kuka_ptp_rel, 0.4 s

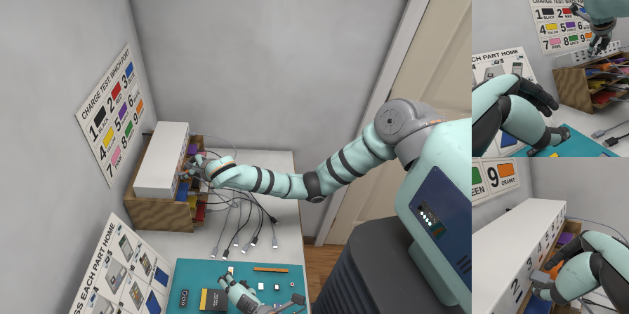R joints 25 13 8 96 -2 -105 144, 544 -431 198, 69 -18 -70, -27 -96 -3, 12, tips 13 22 104, 12 57 105, 5 37 62. L joints 44 28 -66 92 12 -14 80, 449 -98 142, 3 -72 -69, -78 42 -47, 26, tips 13 -20 104, 18 -58 105, 4 -58 105. Torso joints 323. Base. Camera 509 192 875, -14 -69 -71, -98 19 0

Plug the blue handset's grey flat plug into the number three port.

R: PTP_REL {A1 -1.12, A2 0.65, A3 -1.09, A4 -0.39, A5 -1.10, A6 1.80, A7 0.33}
L: GRIP(26.1)
